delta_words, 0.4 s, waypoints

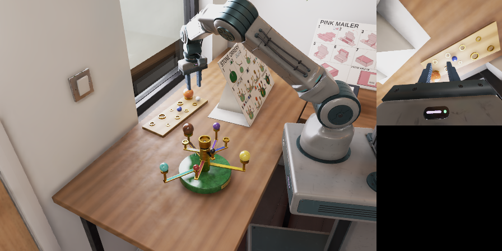R 3 614 1152, 2 100 5, -88 4 -47, 37. Base. Camera 758, -2 58 81, 100 3 0

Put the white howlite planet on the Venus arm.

R right 18 down 55 away 86 tipnear 3 cw 17 tipleft 1 B500500500
